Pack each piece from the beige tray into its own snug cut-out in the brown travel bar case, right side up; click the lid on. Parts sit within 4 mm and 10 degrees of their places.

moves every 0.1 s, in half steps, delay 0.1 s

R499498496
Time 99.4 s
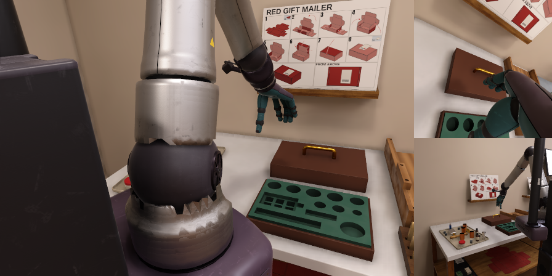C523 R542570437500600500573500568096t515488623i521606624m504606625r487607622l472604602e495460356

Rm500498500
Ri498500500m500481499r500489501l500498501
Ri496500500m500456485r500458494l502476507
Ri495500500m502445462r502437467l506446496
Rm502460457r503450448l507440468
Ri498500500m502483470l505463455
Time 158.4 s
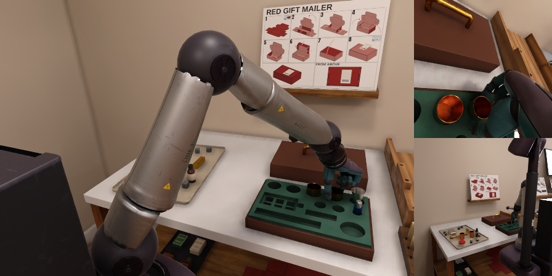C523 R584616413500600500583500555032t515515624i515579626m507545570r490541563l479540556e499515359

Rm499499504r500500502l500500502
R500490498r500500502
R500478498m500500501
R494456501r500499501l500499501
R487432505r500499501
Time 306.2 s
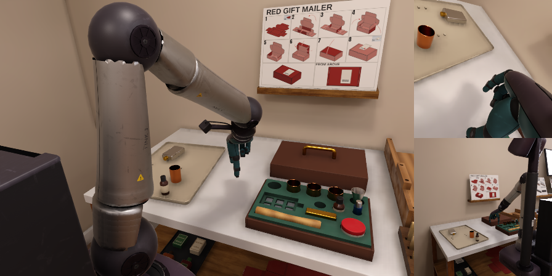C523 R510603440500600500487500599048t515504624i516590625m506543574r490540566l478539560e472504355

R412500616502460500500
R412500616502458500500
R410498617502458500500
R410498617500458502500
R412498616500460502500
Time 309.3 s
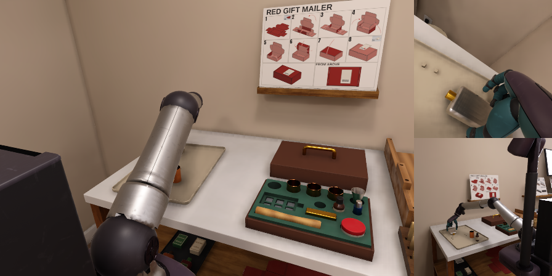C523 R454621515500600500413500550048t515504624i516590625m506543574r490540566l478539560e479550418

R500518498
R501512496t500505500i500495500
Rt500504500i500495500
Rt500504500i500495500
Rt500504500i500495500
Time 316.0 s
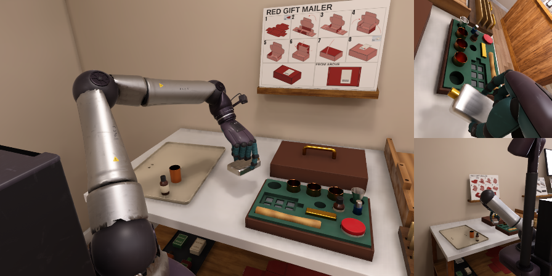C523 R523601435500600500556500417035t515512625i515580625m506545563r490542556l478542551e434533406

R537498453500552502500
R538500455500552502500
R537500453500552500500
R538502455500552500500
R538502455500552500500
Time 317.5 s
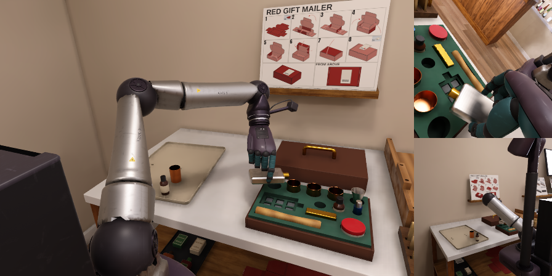C523 R537602419500600500490500400035t515512625i515580625m506545563r490542556l478542551e456540415

R534520458500552500500
R531526463500550500500
R523536471500542500500
R514542481500532502500
R508538488e523528514
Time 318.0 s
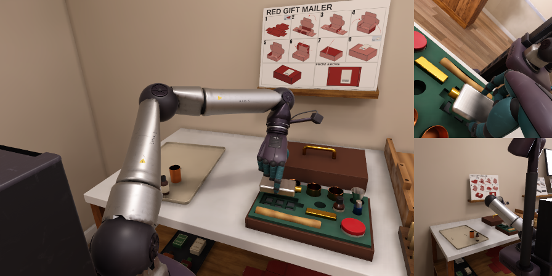C523 R543608413500600500460500408035t515512625i515580625m506545563r490542556l478542551e467545418

R503528493
hold
hold
hold
hold
R500502498497498495500
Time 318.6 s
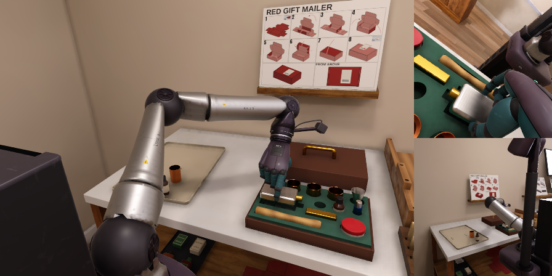C523 R543612412499600500456500410035t515512625i515580625m506545563r490542556l478542551e468548419

R500504498496496491500
R500506498493496487500
R500506498494496489500
R500512498
R500518498
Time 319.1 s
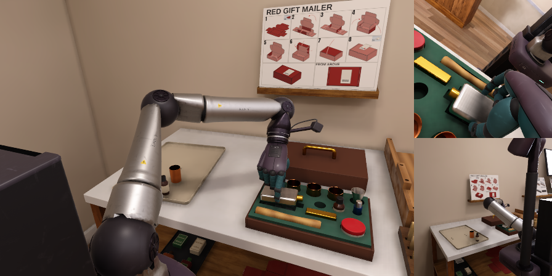C523 R544613412506600497459499409035t515512625i515580625m506545563r490542556l478542551e465549420

R500522498
R500522498
R500516498
hold
hold
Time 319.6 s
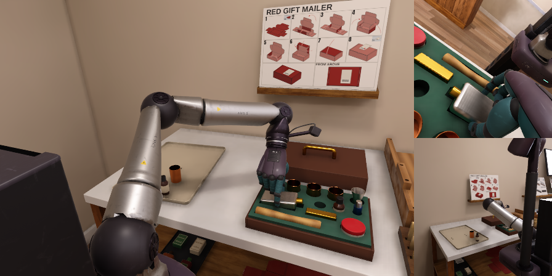C523 R544616412506600496459499409035t515513625i515580625m506545563r490542556l478542551e465551421

hold
R500484498
R500468498
R502464498
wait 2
R500496498
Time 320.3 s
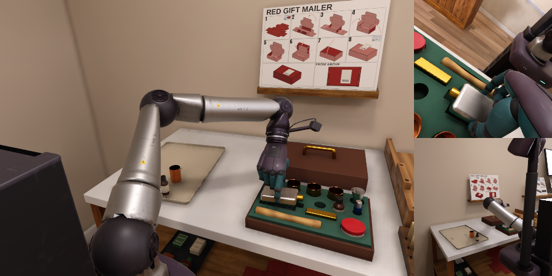C523 R544612412506600496459499409035t515512625i515580625m506545563r490542556l478542551e465549420

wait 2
R500500498500500502500
R502504500501500504500
R502506500501500506500
R502508500
R502512498
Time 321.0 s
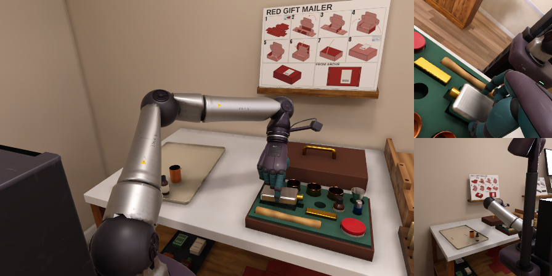C523 R544613412504600497459499409035t515512625i515580625m506545563r490542556l478542551e466549420

R500518498
R500522498
R500520498
R500514498
hold
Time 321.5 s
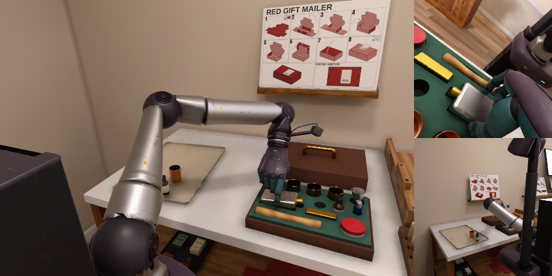C523 R544616412503600497459498409035t515513625i515580625m506545563r490542556l478542551e466550421

hold
hold
R502484500
R502466500
R502464498
hold
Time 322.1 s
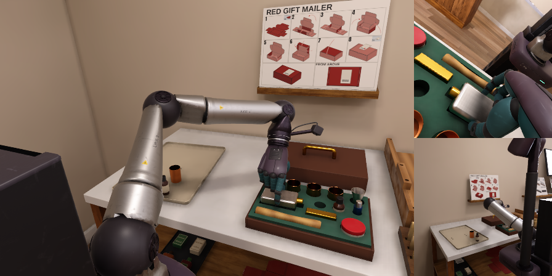C523 R544613412503600497459499409035t516513625i515580625m506545563r490542556l478542551e466549420

hold
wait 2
R500500498
R498502498
R498506498
R498508498500502500500
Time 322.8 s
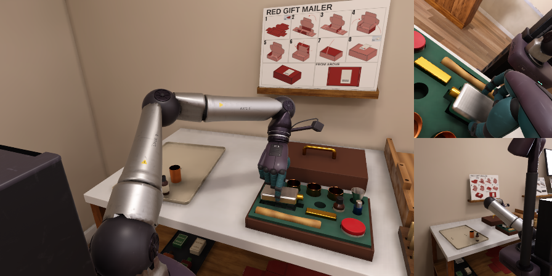C523 R544612412503600497459498409035t515513625i515580625m506545563r490542556l478542551e466548420

R500512498
R500518498t500518497r500501500
R502522498
R500522498
hold
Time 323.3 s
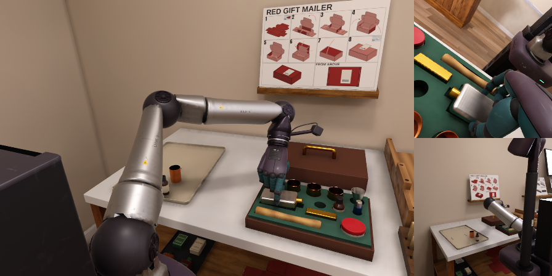C523 R544616412503600497458498409035t515513624i515580625m506545563r490543556l478542551e466550420

hold
R500504500
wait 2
R500484498
R500466498
R502464498
hold
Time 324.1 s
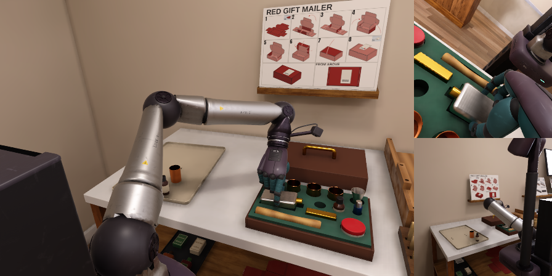C523 R543614412503600497458498409035t515513624i515580625m506545563r490543556l478542551e466549420

hold
R500496498
hold
hold
R500502498503502504500
R501506496505502505500
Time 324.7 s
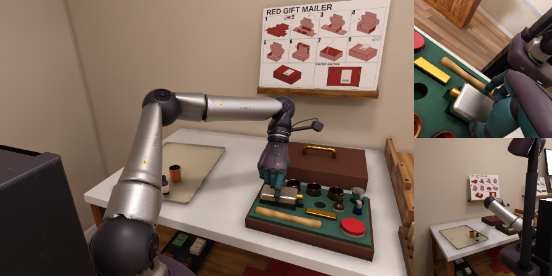C523 R544612412503600497458498409035t515513624i515580625m506545563r490543556l478542551e466548419

R501508496506504507500
R501508496505502505500
R499508496
R500506498
R500504498
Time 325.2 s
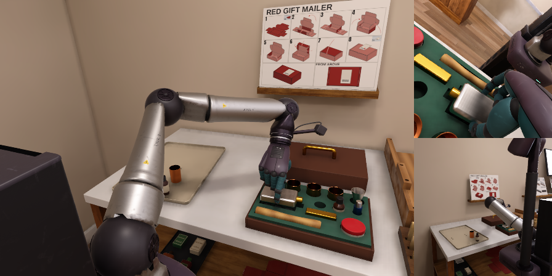C523 R544614412500600500457500410035t515513624i515580625m506545563r490543556l478542551e468548419

hold
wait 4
R500500498500502500500
R500500498500504500500
R500504498
R502506498
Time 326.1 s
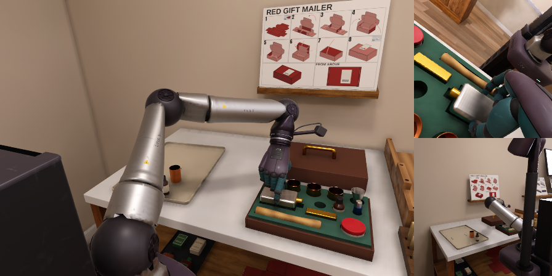C523 R544614412500600500456500410035t515513624i515580625m506545563r490543556l478542551e469548419

R500510498
R500510498
R500510498
R500508498
hold
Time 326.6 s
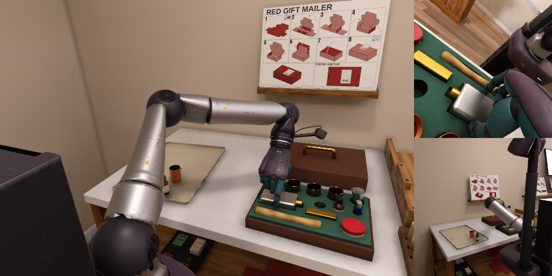C523 R544616412500600500455500411035t515513624i515580625m506545563r490543556l478542551e469549420

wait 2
Rt501514499i501486499
Rt500505500i500495500
Rt500499500i500501500
Rt500497500i500503500
Rt500496500i500505500
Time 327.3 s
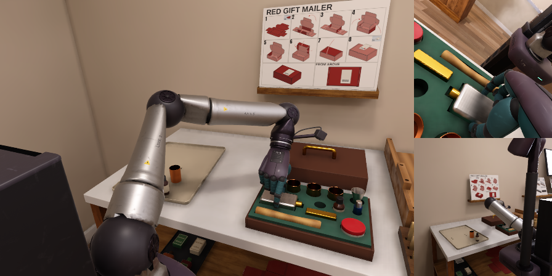C523 R544617412500600500455500411037t514511624i515582626m506545563r490543556l478542551e469549420

Rt500496500i500505500m500499505r500498503l500498504
Rm500499506r500497504l500499503
R500498498t501499500i500501500m500500506r500499505l501498506
Rm500500506r500499503l501499503
Rm500499505l500500503
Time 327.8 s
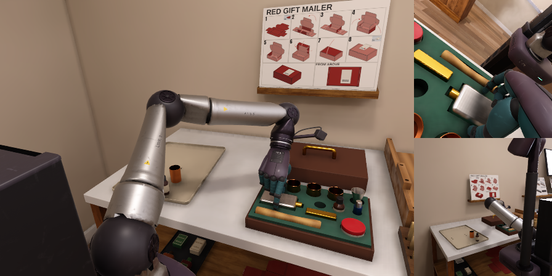C523 R544617412500600500455500411043t515507624i515587626m506544569r490541561l478540556e469549420

Rm500499504r500500502l500500502
R502496498r500500502l501499502
R502484498r500500502l501499502e500500500
R500468498500498500500r500500502e495494497
R492446500500488500500r500500502
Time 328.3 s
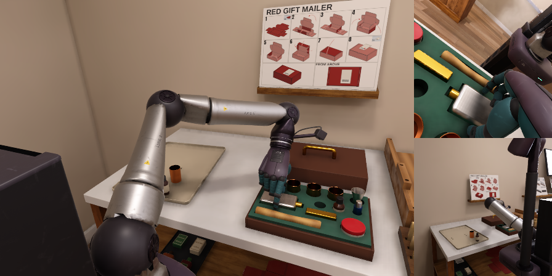C523 R544616412500600500455500411043t515507624i515586626m506543574r490540564l479539559e469549420

R480432504500474500500t500506500i500495500r500500502
R465430509502462500500t500512500i500489500
R450438514502454500500i500489500
R437450519500450500500t500510500i500488500
R427462523500448500500t500508500i500495500
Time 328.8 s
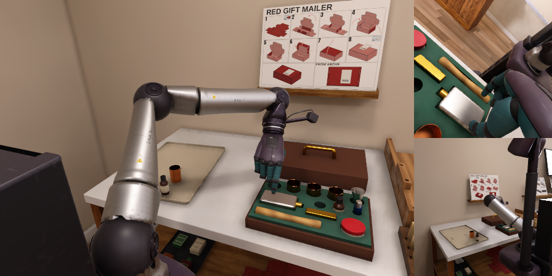C523 R538603414500600501475501403027t515518624i515576626m506543574r490540566l479539559e456540415

R423472524500448500500t500502500i500495500
R422480526500448500500t500503500
R420486527500448500500i500495499
R420488527500448500500t501508498i501490498m500500498r500500498l500501499
R419492525500448500500t500501500i499500500m500501500r499500500l500501500
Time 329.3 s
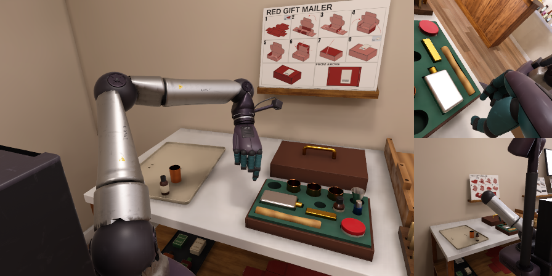C523 R523599419500600501511501401016t515524624i515568625m506543574r490540566l479539559e437532406

R419494525500448500500m500500501r500500501l500500501
R419496525500446500500i499505501r500500501e422478439
R420496527500446500500e427478435
R420496527500448500500
R419496525500448500500
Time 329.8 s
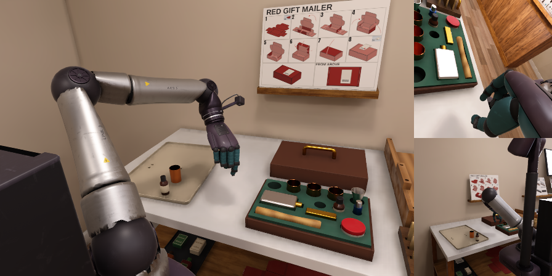C523 R506598425500600500546500411016t515524625i515569626m506543575r490540566l479539560e422527393

R419496525500448500500
R417496525500448500500
R417496525500448500500
R418496527500448500500
R419496525500448500500
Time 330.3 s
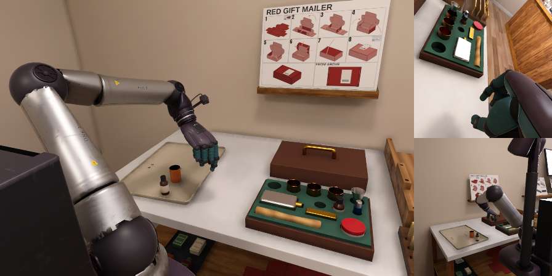C523 R490597430500600500574500433016t515524625i515569626m506543575r490540566l479539560e413523378

R420496527500448500500
R419498525500448500500
R419500525500448500500
R420502527500448500500
R420504527500448502500
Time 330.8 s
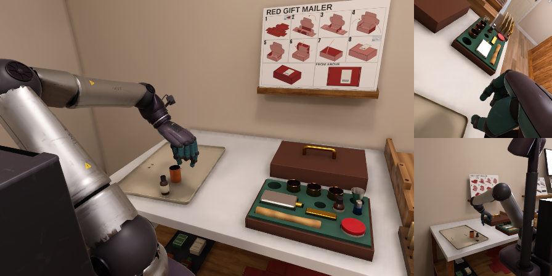C523 R473597436500600500593500464016t515524625i515569626m506543575r490540566l479539560e409519366

R422510526500448502500
R423516524500448502500
R435528520502454500500
R450536514502462500500
R471538508502476500500
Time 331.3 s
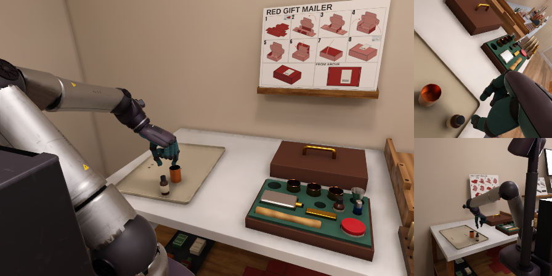C523 R458600441500600500600500498016t515524625i515569626m506543575r490540566l479539560e409518358

R487530505
R496518501
hold
R502502498
hold
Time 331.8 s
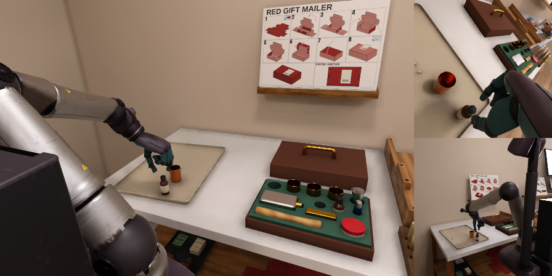C523 R456605442500600501600500506016t515524625i515569626m506543575r490540566l479539560e408518358

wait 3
R504498497
hold
hold
R502508498
R502518498500498500500
R502528500
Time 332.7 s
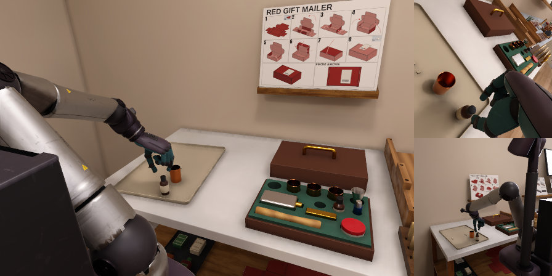C523 R456605442500600501600500506016t515524625i515569626m506543575r490540566l479539560e408519359

R502534500
R502532500
R502528498t499506500i500494500
R502520498
R502514498t500506500i501494500
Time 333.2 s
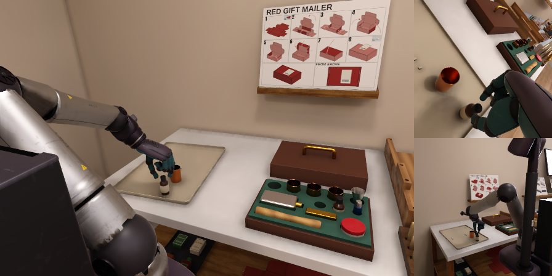C523 R456611442500600500600500506012t515527625i515566626m506543575r490540566l479539560e406521361

Rt500505500i500494500
Rt500505500i500494500
Rt500501500i500497500
Rt501505498i501495498m500500499r500500499l500500499
Rt501510497i501491497m500500497r500500497l500500497
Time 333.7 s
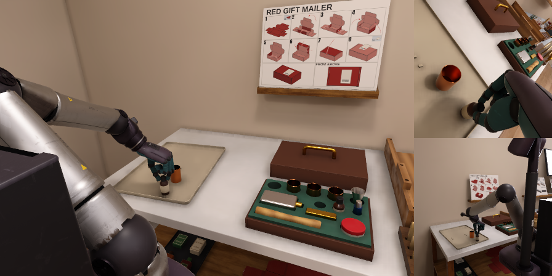C523 R456613442500600501600500506005t515531625i516560626m506543574r490540566l479539559e405521362

Rt501513496i502489496l501500497
Rm500500497r500500497l501501497
Ri502488496m500500497r500500497l501501497
R502492498m500500497r500500497
R502478498m500500497r500500497l500500498
R505454497
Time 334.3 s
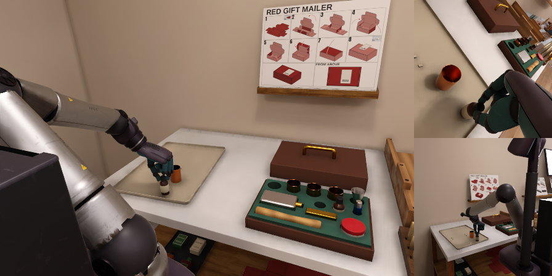C523 R456612442500600500600500506004t515532624i516560626m506544569r490540561l479540555e406521361

R513428495m500500497r500501497l500500498
R536414486
R568414476m500500497l500501498
R601426465m500500497r500501498
R624446456
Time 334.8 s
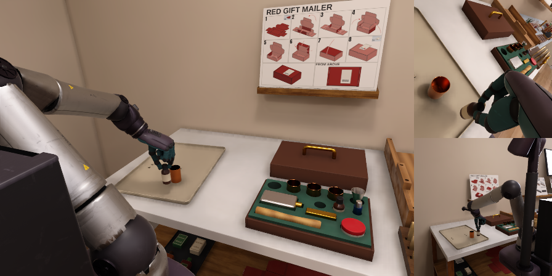C523 R462598440500600501600500506004t515532624i516560626m507544565r490541557l478540552e414514355

R637464453
R641480450m500501499r499502499l500501499
R645488450e566474494
R645494450e567476498
R647494449
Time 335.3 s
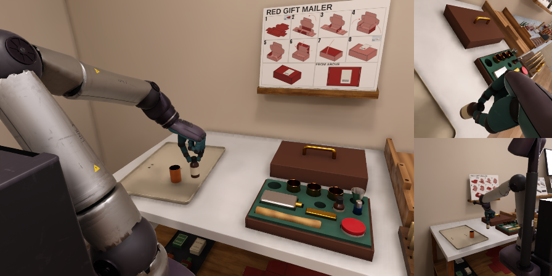C523 R489592431499600500600501507005t515532624i516560626m507545563r490543556l478542551e428507352

R647496449
R647494449
R645494450
R643494452
R641494452
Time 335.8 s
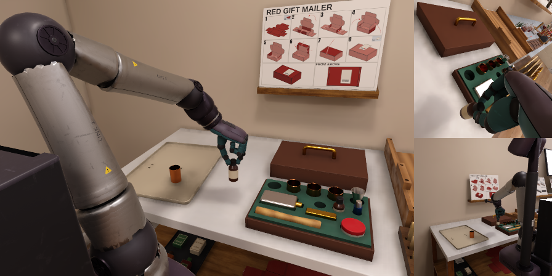C523 R518591422499600500600501507005t515532624i516560626m507545563r490543556l478542551e442504354

R637494453
R633496454
R634496456
R637502453
R639508453
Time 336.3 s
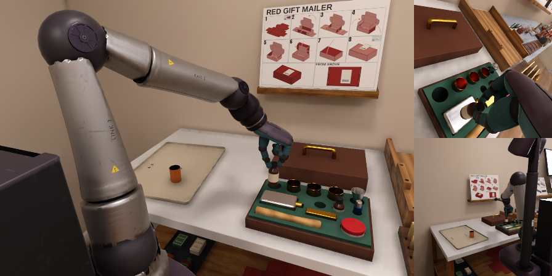C523 R545591413499600500600501507005t515532624i516560626m507545563r490543556l478542551e451505365

R632518454
R616528460
R584542470
R553548479
R524542489
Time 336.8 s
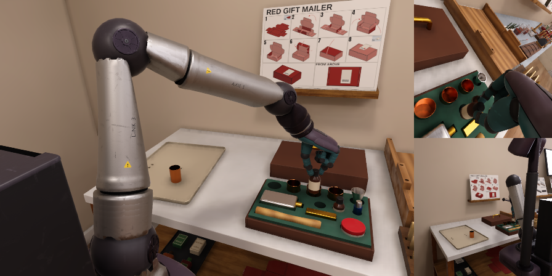C523 R569596405499600500600501506005t515532624i516560626m507545563r490543556l478542551e465509376

R509530494
hold
hold
hold
hold
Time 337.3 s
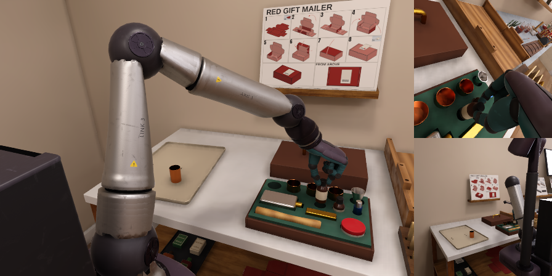C523 R571601404500600500600500506005t515532624i516560626m507545563r490543556l478542551e467510377

hold
hold
R498498498t502512496
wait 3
R500504498
R500510498
